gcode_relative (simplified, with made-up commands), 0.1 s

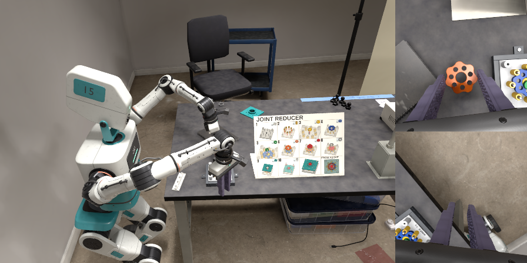R 555 -195 121, 0 0 -100, -69 -73 0, 25. L 560 155 84, 29 4 -96, 10 -100 -1, 62. Base. Camera 522 -1004 990, -6 82 -57, 100 3 -6

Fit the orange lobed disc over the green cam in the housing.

T2 G91 G1 X-4.9 Y-27.9 Z-0.1 A-0.1 B0.0 C-0.8 S51.7
